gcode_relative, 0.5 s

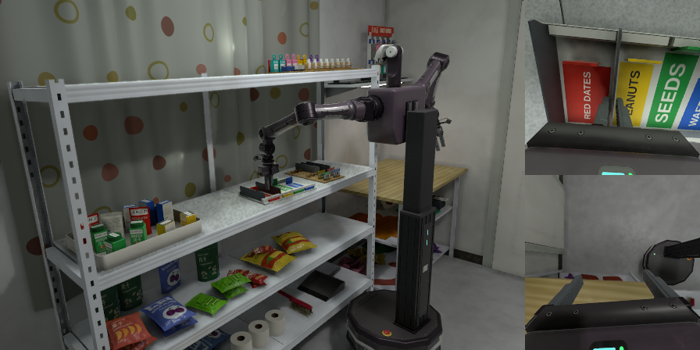R 72 -590 127, -28 -10 -95, -20 98 -4, 110. L 437 521 47, -1 -1 -100, -1 -100 1, 13. Base. Camera -1055 1798 633, 74 -62 -26, -65 -76 -5

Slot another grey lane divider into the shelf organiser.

T1 G91 G1 X-0.4 Y0.1 Z0.1
T2 G91 G1 X13.4 Y-40.3 Z54.5 A-4.4 B-0.9 C0.5 S12.7
